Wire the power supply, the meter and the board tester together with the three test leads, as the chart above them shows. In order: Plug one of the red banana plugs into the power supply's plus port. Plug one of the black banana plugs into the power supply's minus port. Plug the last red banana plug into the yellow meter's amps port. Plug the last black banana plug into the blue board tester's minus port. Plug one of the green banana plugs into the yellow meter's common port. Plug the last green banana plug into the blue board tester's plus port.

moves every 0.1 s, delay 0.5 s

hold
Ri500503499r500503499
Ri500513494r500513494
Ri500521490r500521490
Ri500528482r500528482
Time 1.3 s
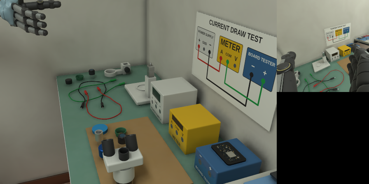C527 R418545501599512496494523403152t500408676i530590678m500590678r470590678e303444452

Ri500521485r500521485
Ri500512490r500512490
hold
Ri500508494r500508494
Ri500507494r500507494
R501500500500500501500t500504500m500497500
R501501500501500503500t500507500m500493500
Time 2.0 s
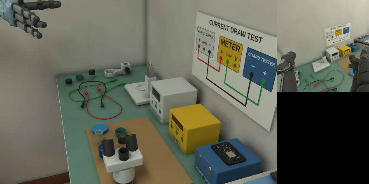C527 R418545501599512496493523403152t500407676i530614666m500590678r470614666e303444452

R502503501503499506500t500510500m500490500
R503505502504499510500t500511500m500489500
R504506502505499514500t500510499m500489499
R505508503506499518500t500508499m500489499
R507510504508498521500t500507499m500490499
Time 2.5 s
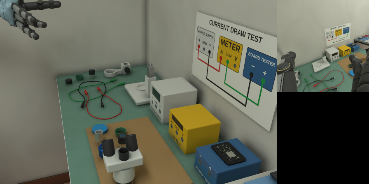C527 R418545501599512496493523403152t500407676i530623659m500590678r470623659e303444452

R508512505509498523500t500506500m500490500
R508513504509498525500t500507500m500489500
R508513505510498525500t500507500m500488500
R509514505510499525500t500508500m500488500
R509515505510499525500t500509500m500488500e537485482
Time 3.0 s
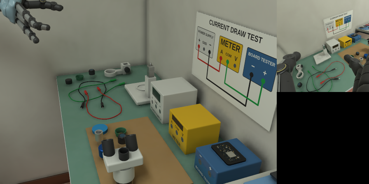C527 R419549502595531499489529405126t500423676i530625657m500572678r470625657e312435445

R509514505509499522500t500509500m500488498e531490487
R507511504508499517500t500509500m500488492
R505509503506499513500t500509500m500488488
R505509503505500512500t500509500m500489485
R506509503505500511500t500510500m500490489
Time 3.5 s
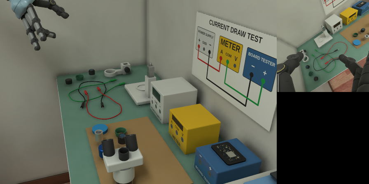C527 R423556504577564509479538410104t500431676i530625657m500558678r470625657e333423433

R506510503505500509500t500510497m500490494
R505510502504501508500t500511492m500490498
R504510502504501508500t500511487m500494499
R505509503504501508500t500511484m500495500
R505509503504501507500t500510488m500495500
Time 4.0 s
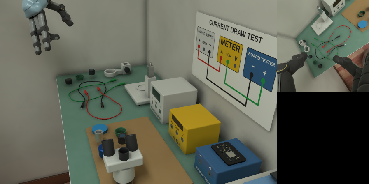C527 R426563507552583520466542416070t500443676i530625657m500537666r470625657e347419429

R505511504504501507500t500509493
R506515505504502508500t500507498
R509517506505503508500t500506500
R509519506505504508500t500505501
R509523508505505508500t500506501
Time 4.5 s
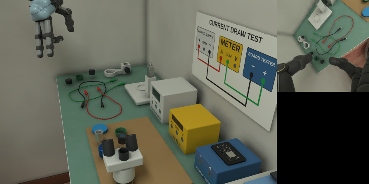C527 R428568509539588527458543420042t500460665i530625657m500525660r470625657e359419428

R513532511505507508500
R518542515505510508500t500501500m500499500
R519548518502513507500t500502499i500498501m500494498r500498501
R519547519498514506500t500501500i500500499m500500501r500500499
R519546519494514506500t500502500i500501499m500502500r500501499
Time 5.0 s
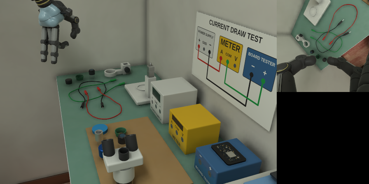C527 R432576512529590532449543426027t500471657i530625657m500521660r470625657e373422430

R519545518491514507500m500503501e522541539
R518543517489513510500e530543532
R516539516488512513500e537545524
R516535513489510514500
R513530511491508513500
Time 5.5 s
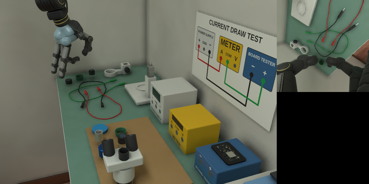C527 R439595519524592532432539438020t500475658i530623658m500519659r470623658e390436446

R509524508494506511500
R506517505496504508500
R504512503498502505500
R502507502499501503500
hold
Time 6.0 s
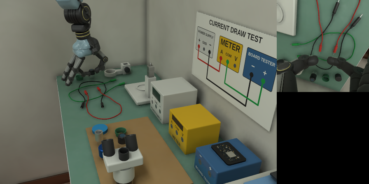C527 R449619528509599508413511453021t500476658i530625657m500521660r470625657e407459461

hold
R500500500
hold
hold
R501504498500501500500t500501500m500499500
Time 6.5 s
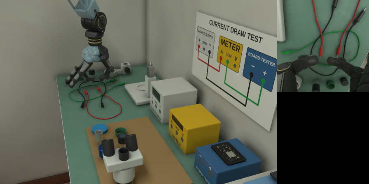C527 R452628531495600500409496459021t500476658i530625657m500521660r470625657e418472463

R502510497500502500500
R504517497500503500500
R504522497500503499500t500501500
R503522497500502499500
R502518498500501500500
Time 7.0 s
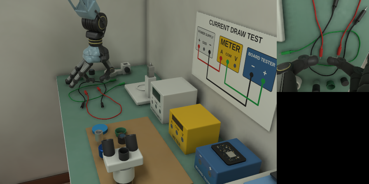C527 R452628531495600500409496459021t500476658i530625657m500521660r470625657e418473463

R501513499
R500508500
hold
R499503500
hold
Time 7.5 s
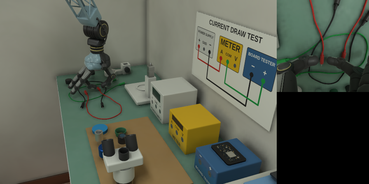C527 R453636529496600500407496462020t500477658i530625657m500520660r470625657e420478466

hold
Rt500500501m500498500
Rt500503501m500495500
hold
Rt500504501m500495500
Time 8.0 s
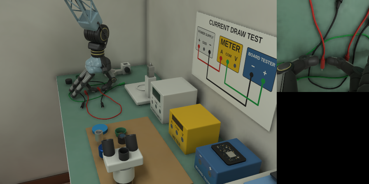C527 R454640529496600500407497463018t500478657i530625657m500520660r470625657e421481466

Rt500504501m500495500
Rm500495500
Rt500504500m500495500
Rt500503498i500498501m500493496r500498501
Rt500512494i500495505m500481488r500495505
Rt500519488i500493506m500471478r500493506
Rt500521488i500492506m500469477r500492506
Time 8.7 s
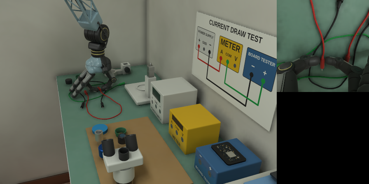C527 R454640529496600500407497463010t500481658i530625657m500514660r470625657e421481466

Ri500492506r500492506
Rt500520488i500492506r500492506
Rt500520488i500492505r500492505
Ri500492505r500492505
Ri500504497r500504497
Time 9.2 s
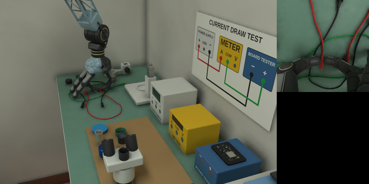C527 R454640529496600500407497463004t500482657i530621660m500510659r470621660e421481466

Ri500513489r500514489
Ri500517486r500517486
Rt500520488i500514487r500515486
Ri500505495r500506495
Ri500498502r500500501
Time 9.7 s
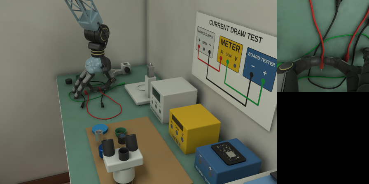C527 R454640529495600500407496463003t500483657i530614665m500510659r470613666e421481466

Rm500469477
hold
hold
hold
R499494499
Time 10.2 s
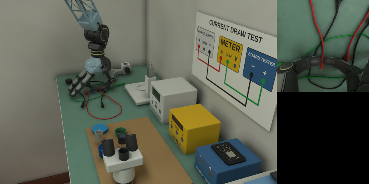C527 R454640529496600500407496463003t500484657i530628653m500510659r470629652e421481466

R499486499
R500480500
R501480500e493486497
R500488500e494491499
R499495500e498497500
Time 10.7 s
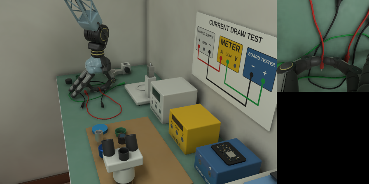C527 R454640529496600500407496463003t500484657i530626656m500510659r470626656e421481466

hold
hold
R501499498501502499500
R503497496503504498500
R505493493505506498500
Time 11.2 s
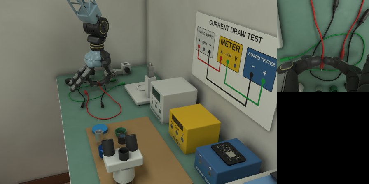C527 R454633529496600500407496463002t500484657i530626656m500510660r470626656e419475465

R507490491508509497500
R510487487511512495500
R512485484513515494500
R515483481514518493500
R517483478514520493500
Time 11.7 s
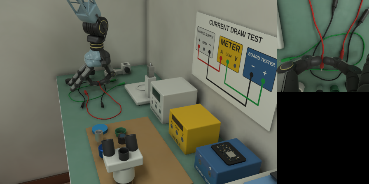C527 R454632528497600502406498465002t500484657i530626656m500510660r470626656e418474464

R519484476513522494500
R521487475512523495500
R523492473511524497500
R525494471509524499500
R527497470508524503500
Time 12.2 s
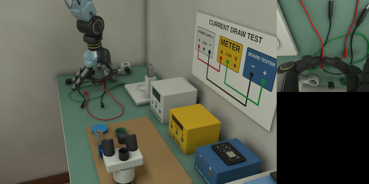C527 R459626523507598518402510486002t500484657i530626656m500510660r470626656e418461455

R528499470507524506500
R529501470506523510500
R527501471505521513500
R524502475505518515500
R521503478506515515500
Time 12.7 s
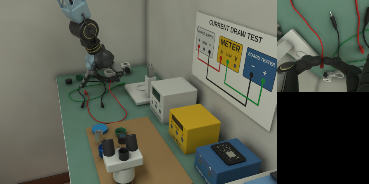C527 R470619510527591532406517530002t500484657i530626656m500510660r470626656e418454446

R520505479506513517500e535513458
R521507479507513520500e535518458
R520509480508513522500e537524457
R519511480509512522500e537528457
R517512483509510520500e533530462
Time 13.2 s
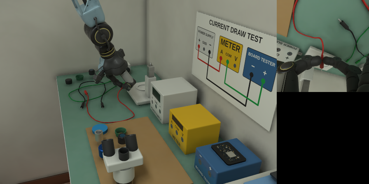C527 R485619493524592531428495569002t500485657i530626656m500510660r470626656e431454431

R515513486508508518500e528531469
R511512489506506514500
R508511491505505511500
R504509495503503507500
R502507497
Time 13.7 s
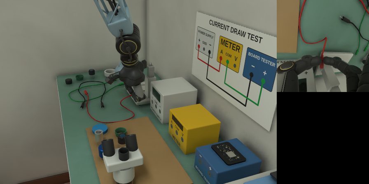C527 R495623483500592540454465581002t500485657i530626656m500510660r470626656e449464409

R501504499501500501500
hold
hold
hold
hold
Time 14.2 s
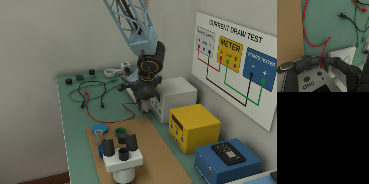C527 R500629477484585550474448581002t500485657i530626656m500510660r470626656e459477398

R501500501500501499500
R503500501500502499500
R505499502
R507500502500501499500
R507500503
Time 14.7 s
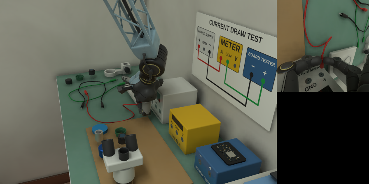C527 R500630477483585551474447581002t500485657i530626656m500510660r470626656e460478397

R508500503
R509499503
R510500503
R511499503
R511499503
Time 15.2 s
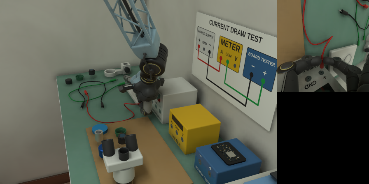C527 R503630478485585551475447581002t500485657i530626656m500510660r470626656e460478398

R511499504i500500499
R511499503r500504496
R510499503r500504496
Ri500504496
hold
